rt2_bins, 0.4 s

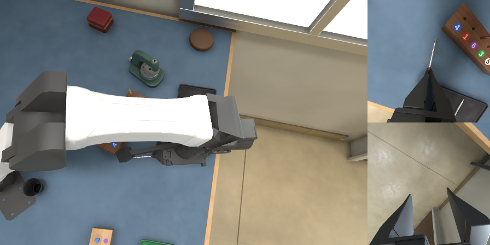R 399 -296 879, 2 2 -100, 11 99 2, 75. L 366 112 799, -21 16 -97, 55 84 2, 3. Camera 310 12 1372, 26 20 -94, 77 -63 8

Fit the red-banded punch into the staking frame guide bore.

0 128 128 128 128 128 128 0 136 137 146 106 81 139 255
